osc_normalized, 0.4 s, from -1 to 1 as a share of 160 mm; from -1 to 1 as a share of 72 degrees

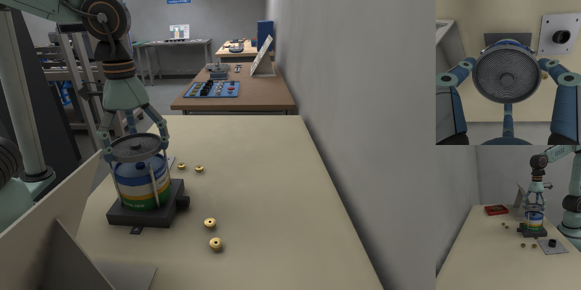R 293 56 184, 0 0 -100, 59 81 0, 114, tips 0 -68 148, 55 31 147, -55 31 147. Base. Camera 500 -430 431, -4 88 -47, 100 2 -5

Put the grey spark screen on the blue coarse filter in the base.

[0.003, 0.003, -0.032, 0.000, 0.000, 0.000, -0.39, 0.000, 0.000, 0.000, 0.000, 0.000, 0.000, 0.000, 0.000, 0.000, 0.000, 0.000, 0.000]
